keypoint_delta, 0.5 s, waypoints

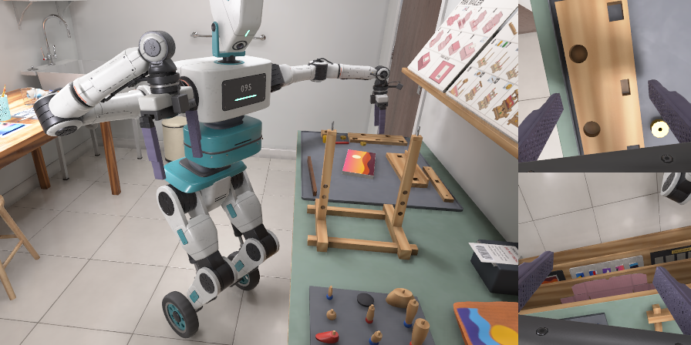R -176 356 772, 12 99 -7, 45 0 89, 128. L 600 555 1677, 13 99 -2, -11 -1 -99, 110. Base. Camera 1379, 1 44 90, 100 -3 0

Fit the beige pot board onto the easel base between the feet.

R500500500 L500546501501500501500499501 B500500500
